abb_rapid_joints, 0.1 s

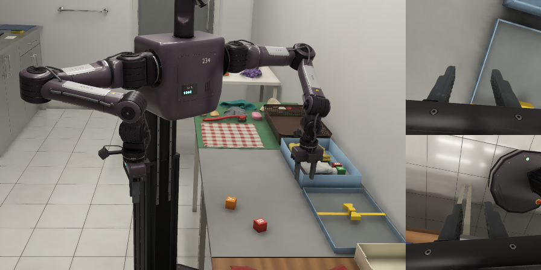R joints 92 95 -102 137 -84 -7 62, 282 -340 1011, 0 0 -100, -94 34 0, 30. L joints 87 77 -115 112 -65 -11 -83, 363 361 912, 0 1 -100, 44 90 1, 50. Torso joints 832. Base. Camera 1364 -986 1705, -72 60 -37, 63 78 4
T_ROB_R: MoveAbsJ [91.9,94.8,-101.5,137.4,-83.5,-7.2,62.1], vmax, fine, tool0;
T_ROB_R: g_MoveTo 30.0;
T_ROB_L: MoveAbsJ [87.1,77.1,-114.8,112.2,-64.6,-11.1,-82.9], vmax, fine, tool0;
T_ROB_L: g_MoveTo 49.9;
Set_torso [832.2];
Set_base [0.0,0.0,0.0];

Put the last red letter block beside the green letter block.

T_ROB_R: MoveAbsJ [92.4,94.9,-101.0,137.6,-84.3,-6.5,62.3], vmax, fine, tool0;
T_ROB_L: MoveAbsJ [88.3,69.1,-116.3,113.7,-64.5,-11.2,-71.2], vmax, fine, tool0;
Set_torso [828.5];
Set_base [-0.1,0.1,0.0];
